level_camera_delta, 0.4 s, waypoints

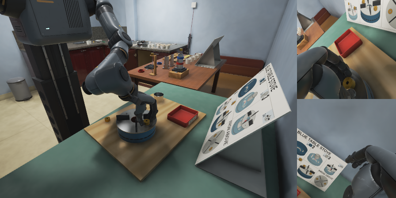R 70 -133 502, 0 100 0, 83 0 -56, 96, tips 17 -13 122, 29 106 123, 6 107 125, -18 107 121. L -12 335 452, 0 100 1, -71 0 -70, 24, tips 16 -27 123, 25 -67 124, 6 -68 124, -14 -42 56. Camera 424, 0 47 88, 100 1 0

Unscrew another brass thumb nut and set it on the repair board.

R500499501 L500486500500571500502t501502501i500499500m500500500r500502507
